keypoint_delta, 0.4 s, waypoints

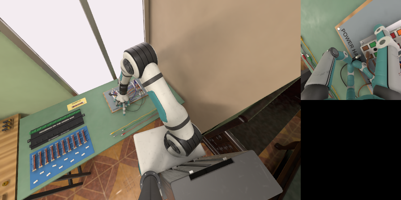R -242 804 430, -21 93 -29, 77 34 54, 4, tips 0 -9 132, 89 -29 145, 7 9 133, -6 8 132, -89 -29 145. Base. Camera 832, 0 85 52, 100 0 0

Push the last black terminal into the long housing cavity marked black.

R494498508503502502497498498t500504497i500500500m497496497r503497497l500500500 B500500500
